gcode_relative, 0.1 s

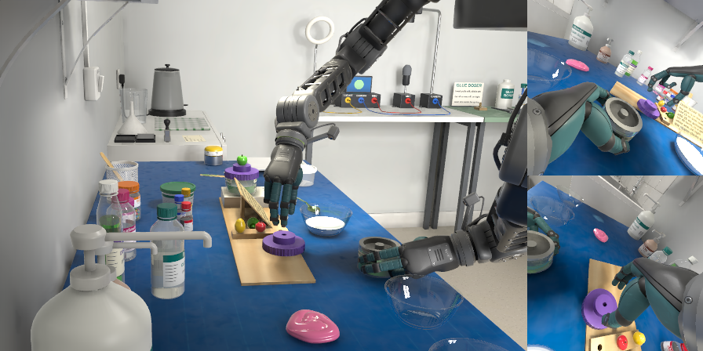R 376 -140 80, 0 0 -100, 46 89 0, 60, tips 15 9 124, 23 84 125, 7 84 125, -10 40 66. L 209 -31 25, 49 -74 -46, -84 -54 -2, 71, tips 15 -6 124, 24 -91 125, 6 -91 125, -10 -43 56. Base. Camera 584 889 433, -15 -96 -25, -99 14 3

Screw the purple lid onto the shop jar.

T1 G91 G1 X0.0 Y0.0 Z0.0 A0.0 B0.0 C0.0 S59.9
T2 G91 G1 X0.0 Y0.0 Z0.0 A0.0 B0.0 C0.0 S55.8
